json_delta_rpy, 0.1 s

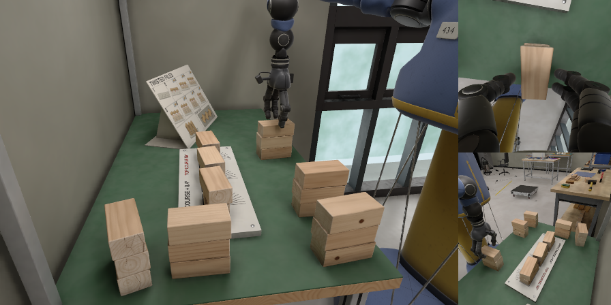R 484 -348 154, -1 0 -100, -10 -99 0, 73, tips 0 -48 177, 15 47 178, -15 47 178. Base. Camera 961 539 486, -29 -86 -43, -95 32 0

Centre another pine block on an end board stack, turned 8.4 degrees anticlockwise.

{"arm": {"position": {"x": -0.8, "y": -0.3, "z": -6.0}, "grip": 0.42, "thumb": {"thumb_x": 0.0, "thumb_y": 1.5, "thumb_z": 0.0}, "index": {"index_x": 0.0, "index_y": -1.4, "index_z": 0.0}, "middle": {"middle_x": 0.0, "middle_y": -1.4, "middle_z": 0.0}}}
